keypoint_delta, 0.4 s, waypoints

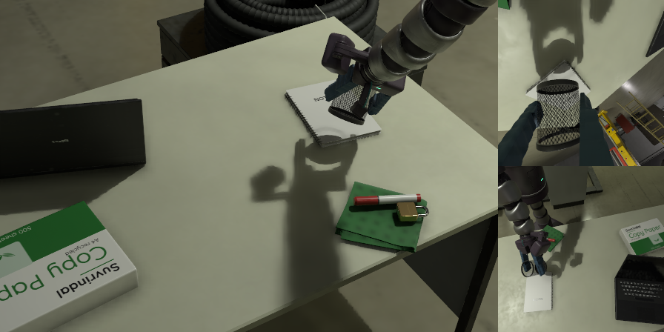R 203 1002 1352, -33 76 57, -92 -38 -3, 85. Camera 1127, 1 67 74, 100 -2 0

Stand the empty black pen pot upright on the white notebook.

R482544541490436568505488512
